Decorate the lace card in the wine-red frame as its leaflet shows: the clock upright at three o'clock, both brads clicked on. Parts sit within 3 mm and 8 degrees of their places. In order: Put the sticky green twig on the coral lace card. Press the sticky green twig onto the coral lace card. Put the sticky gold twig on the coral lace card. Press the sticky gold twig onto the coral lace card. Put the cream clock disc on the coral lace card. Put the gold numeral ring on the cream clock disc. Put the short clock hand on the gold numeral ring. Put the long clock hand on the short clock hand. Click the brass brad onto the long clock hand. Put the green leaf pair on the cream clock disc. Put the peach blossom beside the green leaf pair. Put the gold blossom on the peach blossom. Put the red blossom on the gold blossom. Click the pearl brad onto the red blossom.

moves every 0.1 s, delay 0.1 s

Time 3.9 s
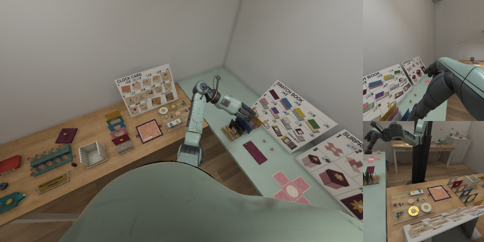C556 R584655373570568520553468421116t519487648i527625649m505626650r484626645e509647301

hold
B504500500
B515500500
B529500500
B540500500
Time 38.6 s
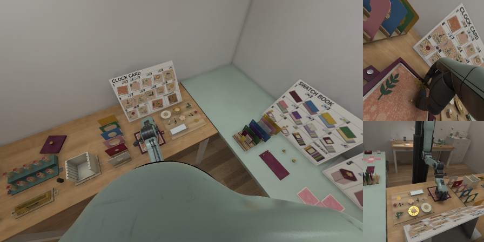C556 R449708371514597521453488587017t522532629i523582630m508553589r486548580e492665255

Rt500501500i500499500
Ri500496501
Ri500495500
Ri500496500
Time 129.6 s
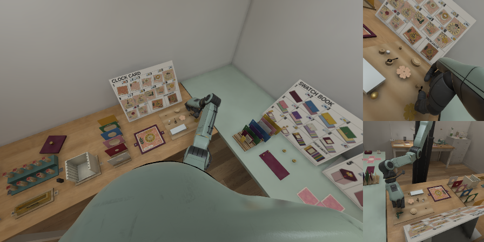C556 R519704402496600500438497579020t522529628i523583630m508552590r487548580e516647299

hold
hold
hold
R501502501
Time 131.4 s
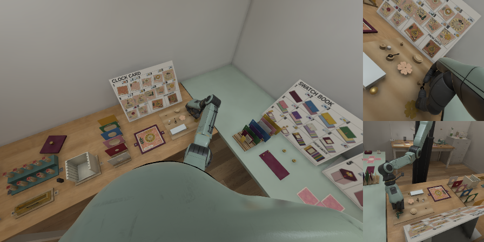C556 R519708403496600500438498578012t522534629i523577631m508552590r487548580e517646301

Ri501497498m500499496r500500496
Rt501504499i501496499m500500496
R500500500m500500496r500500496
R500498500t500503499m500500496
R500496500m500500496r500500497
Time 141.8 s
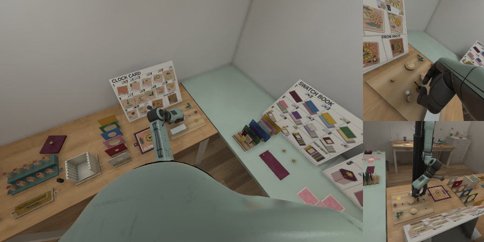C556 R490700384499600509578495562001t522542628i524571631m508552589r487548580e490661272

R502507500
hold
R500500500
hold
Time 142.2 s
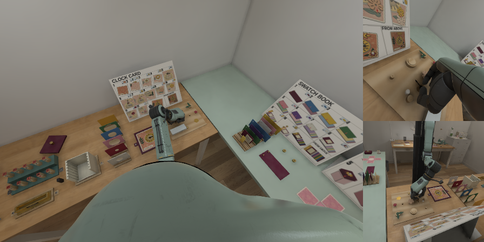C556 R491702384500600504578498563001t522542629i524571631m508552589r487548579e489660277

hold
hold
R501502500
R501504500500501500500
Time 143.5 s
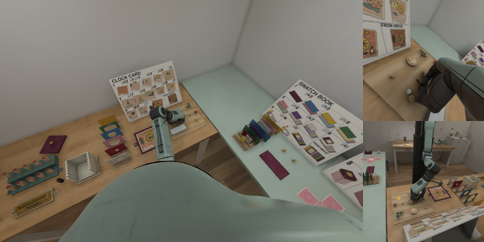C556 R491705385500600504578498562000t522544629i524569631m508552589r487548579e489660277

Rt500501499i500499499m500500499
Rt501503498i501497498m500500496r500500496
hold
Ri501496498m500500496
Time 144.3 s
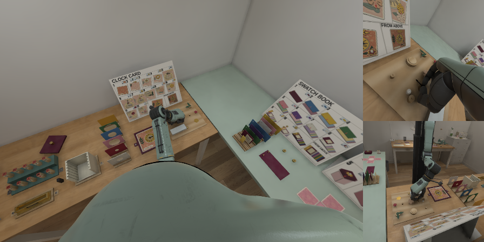C556 R491705385500600504578498562000t522544629i525569630m508553582r487549574e489660277

R500491500t500502499i500497499m500501497
R500490500i500498499m500501500r500501499
R500491500m500500502r500501501
R500494500r500500501
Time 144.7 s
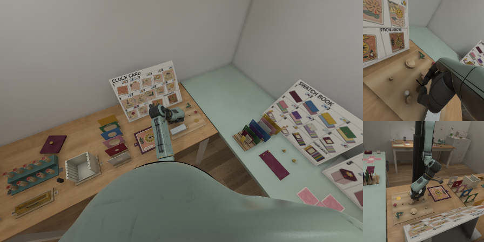C556 R491701385500600504578498562000t522543629i524569631m508553579r487550571e489660277

Rm500499502r500500501
hold
hold
R498493499503500500500
R496487496507500500500
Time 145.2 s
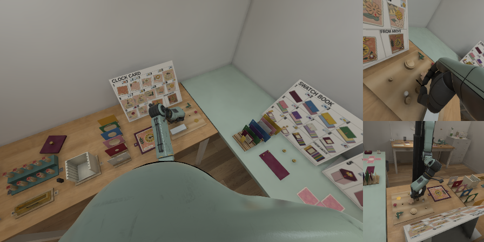C556 R491700384500600504578498562000t522544629i524569631m508552582r487550572e489660278

R492486491513499501500
R488487487519499502500
R485489483524499503500
R481492481527499504500
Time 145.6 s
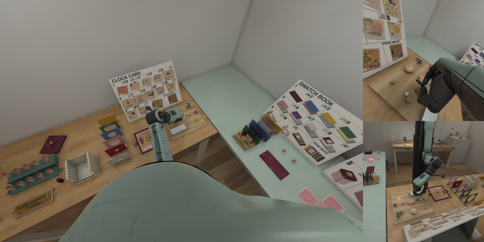C556 R488694382498597523578487561000t522544629i524569631m508552582r487550572e490663266

R477495479526498505500i500497499
R474497477524498505500t501503499
R467500473516497506500t501504498m500501499r500500499
R459503470506496506500i501496498m500501498r500501498
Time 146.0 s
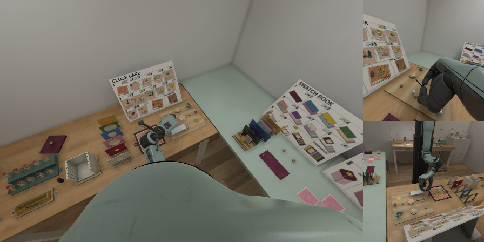C556 R478690374492581557578469554000t522544629i524569631m508552582r487550572e496666245

R460506473492496503500t500504498m500501497
R465508479479497499500r500501498
R470510485473497496500
R474513489472497493500
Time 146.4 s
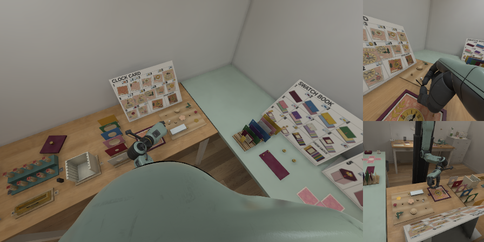C556 R461692362486586550577477560000t522544629i525569631m508553579r487551570e497666244

R478518491472498492500
R481522492474499491500
R487521495481499493500
R494516498490499497500
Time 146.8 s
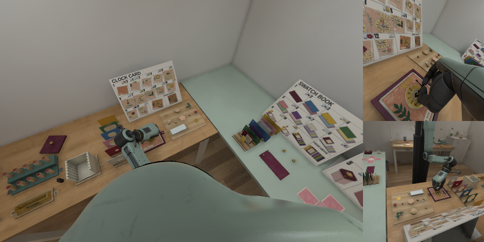C556 R452701356497599512574494567000t522544629i525569631m508553579r487551569e485664258

R499509499
Rm500500499
R500500500t500502499i500497499m500500501r500499501
Rm500500502r500499502
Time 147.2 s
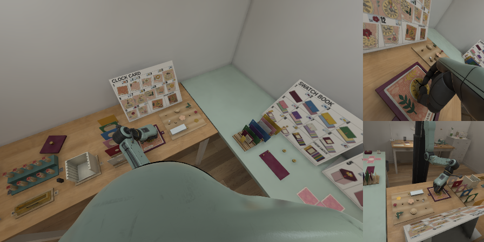C556 R450705355500600504573498568000t522544629i525569631m508553578r487551569e483663262

Rm500499503r500499503
hold
R500500500500501500500
hold
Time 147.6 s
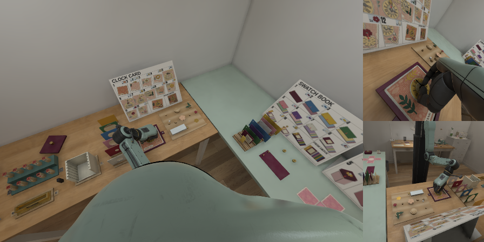C556 R450706355499600504573498568000t522543629i524569631m508553581r487550572e483663262

R500501500500502500500
R500502500
R500502500
R500502500
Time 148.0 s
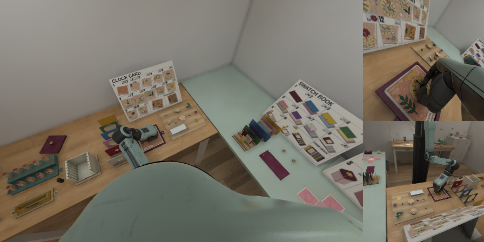C556 R450706355500600504575498567000t522543629i524569631m508552581r487550572e482663262

R500502500
R500502500
R500502500
hold
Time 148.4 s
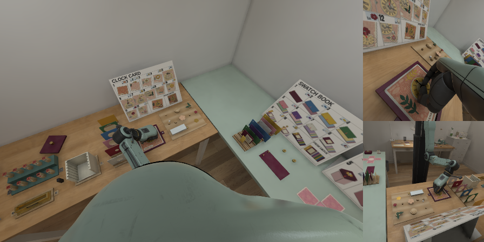C556 R450707355500600504575498567000t522543629i524569631m508552581r487550572e482663262

hold
R500501500
Ri500498498m500500501
R500501500t500501500i500499500
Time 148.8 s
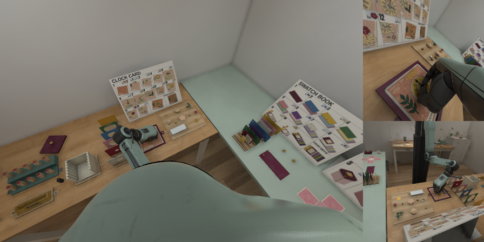C556 R450708355500600504575498567000t522543629i524569631m508552581r487550572e483663262

Rt500499500i500501500m500500499
Rm500500499
Rt500498500i500502500
Rt500496500i499504500m500500504r500499503
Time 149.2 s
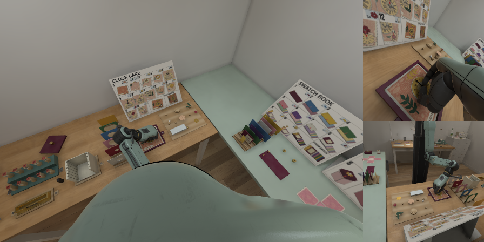C556 R450708355500600504575498567000t522543629i524570631m508552581r487550572e483663262

Rm500500506r500499505
Rm500500506r500499505
Rm500500503r500500504
Rm499500503
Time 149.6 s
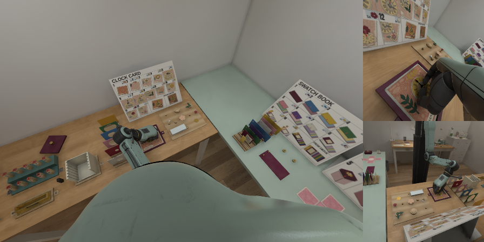C556 R450708355500600504575498567005t522539629i524573631m508552587r487549578e483663262

hold
R500497500
R500495500
R500492500
R500489499
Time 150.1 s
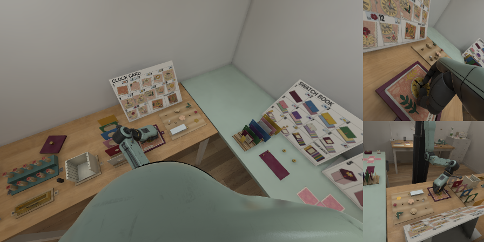C556 R450707355499600504575498567005t522539629i524574631m508552589r487549579e482663262

R500488496
R500489493
R500493494
hold
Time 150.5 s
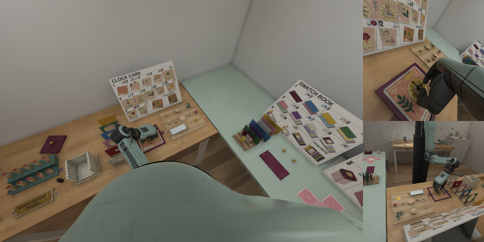C556 R450702353499600504575498567005t522539629i524574631m508552589r487549579e483663261

hold
hold
R504494501501498501500t500499500i500501499
R509488501503495502500t500495500i499505499
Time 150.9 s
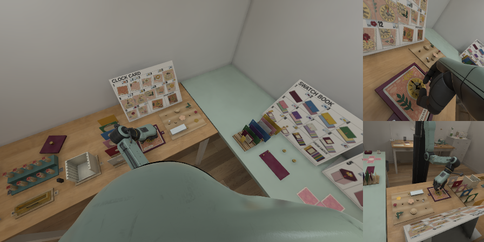C556 R450701353500600504575498567005t522539629i524574631m508552589r487549579e483663261

R518488501507490503500t500492500i499508499
R527488503511485504500t500490501i499510500
R534490503512481503500t500489500i499510500
R539492504512478501500t499489504i498510504
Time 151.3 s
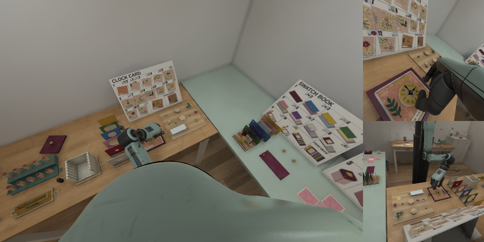C556 R457696354494599513564494577017t522531629i523582630m507552589r487549579e491665252

R538494505511478498500t496489509i497510509
R536495505509480495500t496490514i498507512
R534497505506482494500t499491514i499510515
R531497505503483493500t503490510i500508510
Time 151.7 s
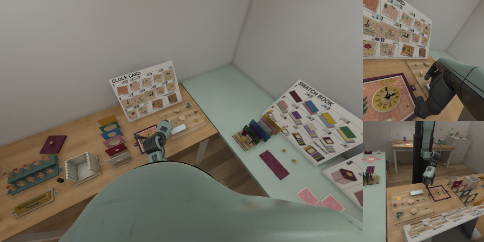C556 R473693357490597524535481592038t519517639i520595640m507552589r487549579e500666235

R530498506501484492500t503490505i500510505
R529498506499485492500t502491502i500511501
R529499507495485492500t502489500i500512500
R531500508492484491500t501491500
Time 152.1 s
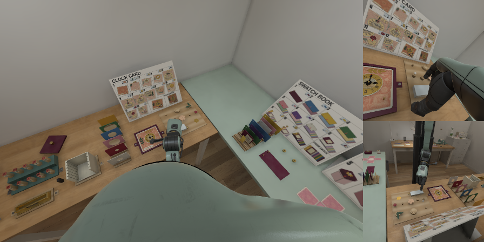C556 R487692359494597523508477597057t521505649i520608650m507552589r487549579e498666233

R533500508489482491500t498494500
R534501509486481492500
R534501510484480493500
R533503509482481495500
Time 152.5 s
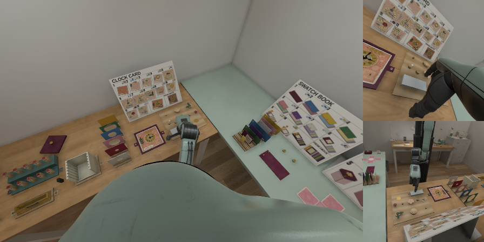C556 R502692362503600507479494598070t520495649i520616650m507552589r487549579e498666250

R530504508482483497500
R520504506487488498500
R510504503493494499500
R504502500497498500500
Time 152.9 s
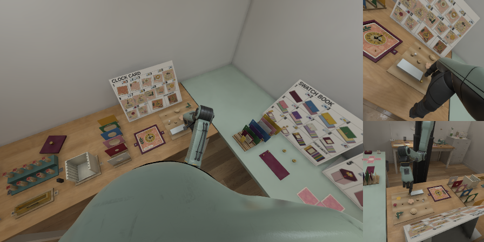C556 R514694364509598485456518588070t520495649i520616650m507552589r487549579e505662271

hold
hold
R500501501
R500505501
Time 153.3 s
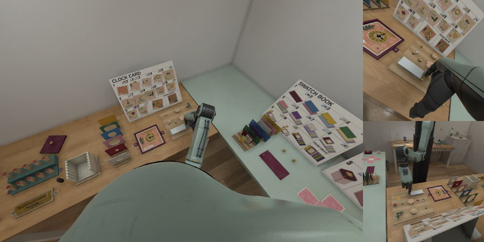C556 R516694365509598482454520587070t520495649i520616650m507552589r487549579e506661273

R500509500
R500510499
R500509500
R500507500
